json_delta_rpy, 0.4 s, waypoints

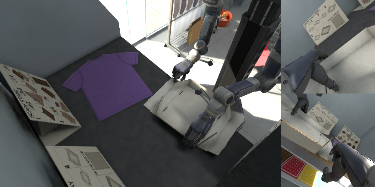R 339 -123 753, 46 2 -89, 89 4 46, 29, tips 16 17 107, 16 77 108, 6 44 74, -10 40 66, -21 39 59. L 543 164 791, 26 3 -97, -96 -8 -26, 96, tips 15 13 123, 21 -104 125, 4 -106 125, -12 -107 122, -28 -103 103. Base. Camera 970 356 1738, -34 -47 -82, -77 64 -4

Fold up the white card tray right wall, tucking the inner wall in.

{"right": {"position": {"x": 0.0, "y": -0.1, "z": 0.0}, "grip": 0.31, "thumb": {"thumb_x": -0.1, "thumb_y": -0.2, "thumb_z": 0.2}, "index": {"index_x": -0.5, "index_y": -0.5, "index_z": 0.4}, "middle": {"middle_x": 0.0, "middle_y": 0.0, "middle_z": -0.1}, "little": {"little_x": -0.1, "little_y": 0.3, "little_z": -0.1}}, "left": {"position": {"x": 0.9, "y": -0.1, "z": 1.3}, "thumb": {"thumb_x": -0.1, "thumb_y": 0.0, "thumb_z": 0.1}, "index": {"index_x": 0.1, "index_y": -1.3, "index_z": -0.6}, "middle": {"middle_x": -0.1, "middle_y": 0.1, "middle_z": 0.0}, "ring": {"ring_x": 0.1, "ring_y": 0.2, "ring_z": -0.2}, "little": {"little_x": -0.1, "little_y": -1.2, "little_z": -0.6}}, "base": {"forward": 0.5, "left": -0.1, "turn_left": 0.0}}
